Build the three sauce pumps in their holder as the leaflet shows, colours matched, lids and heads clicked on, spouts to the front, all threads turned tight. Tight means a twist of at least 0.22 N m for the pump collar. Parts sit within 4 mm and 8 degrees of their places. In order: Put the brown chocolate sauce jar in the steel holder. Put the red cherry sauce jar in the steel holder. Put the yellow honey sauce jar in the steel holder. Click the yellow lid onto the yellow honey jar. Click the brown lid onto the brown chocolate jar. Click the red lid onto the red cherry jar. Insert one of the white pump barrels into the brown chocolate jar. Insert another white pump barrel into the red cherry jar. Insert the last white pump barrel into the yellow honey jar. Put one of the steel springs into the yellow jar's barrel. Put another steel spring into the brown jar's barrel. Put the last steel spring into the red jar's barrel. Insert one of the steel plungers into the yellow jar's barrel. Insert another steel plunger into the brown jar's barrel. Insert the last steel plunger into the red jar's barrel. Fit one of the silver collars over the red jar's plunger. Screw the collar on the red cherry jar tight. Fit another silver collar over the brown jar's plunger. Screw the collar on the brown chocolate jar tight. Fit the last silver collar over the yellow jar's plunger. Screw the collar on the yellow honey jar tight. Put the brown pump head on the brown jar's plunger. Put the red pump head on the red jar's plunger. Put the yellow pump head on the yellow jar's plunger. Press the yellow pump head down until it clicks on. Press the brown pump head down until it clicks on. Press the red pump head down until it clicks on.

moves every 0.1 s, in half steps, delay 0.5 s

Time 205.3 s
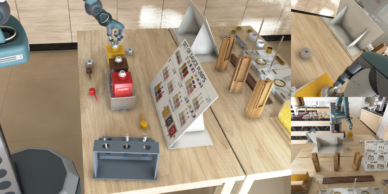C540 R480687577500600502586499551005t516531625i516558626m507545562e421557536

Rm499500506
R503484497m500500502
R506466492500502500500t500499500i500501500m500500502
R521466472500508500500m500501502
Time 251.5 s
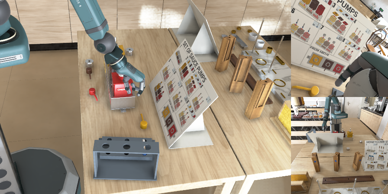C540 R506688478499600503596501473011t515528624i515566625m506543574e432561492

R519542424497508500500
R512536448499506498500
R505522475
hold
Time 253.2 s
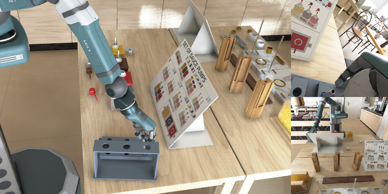C540 R517710439500600500589500455011t515528624i515566625m506543574e443586472

Rt500504500i501495500
Rt500504500i500495500
Ri500495500
Rt499503500i500495500
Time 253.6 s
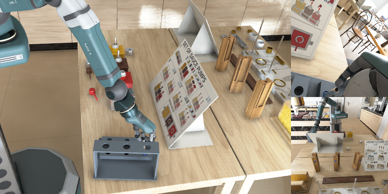C540 R517712439500600500589500455011t515528624i515565625m506543574e444587472

Rt500504500i501495500
Rt500501500i500498499
Rt501505498i501494497m500500498
Rt501506498i501494497m500500497
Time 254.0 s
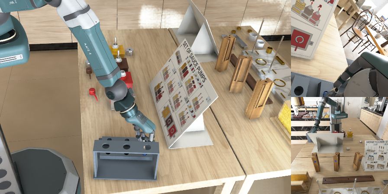C540 R517712439500600500589500455003t516533624i516559626m506543574e444587472

Rt501507498i501493498m500500497
R502498493m500500497
R507496486500502500500m500500497
R507496484m500500497
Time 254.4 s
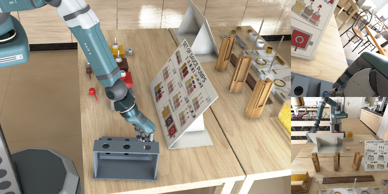C540 R517712439500600500589500455001t515534625i516556626m506543574e444587472

R508496485
Rm500500497
hold
hold
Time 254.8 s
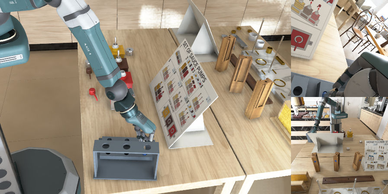C540 R517712438500600500589500455000t515535624i516555625m506543570e444587471

R499486498m500501498
R500470500
R496454508
R492446522500498500500
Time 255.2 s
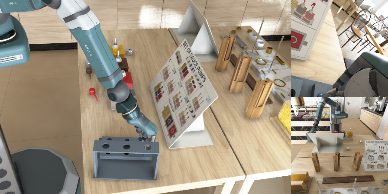C540 R518711436500600500589500454000t515535624i516555625m506544567e444588470

R486442546500494500500
R477442569500490500500
R472444584500488500500
R471448590501486502500
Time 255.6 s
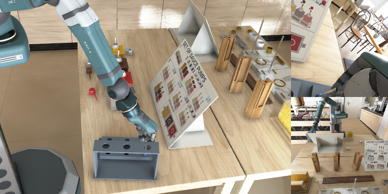C540 R518707436500600500589500454000t515535624i516555625m506545565e443586471

R471452593501486502500
R471454595501486502500
R470454598501484502500
R470454598501482502500
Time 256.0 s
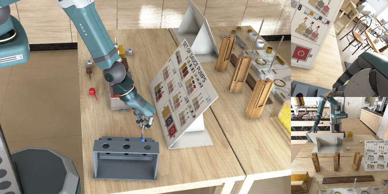C540 R514694449501600500591499459000t515535624i516555625m506545565e437571479

R472456597500482500500
R470458598501482502500
R472460600501482502500
R470460601501480502500
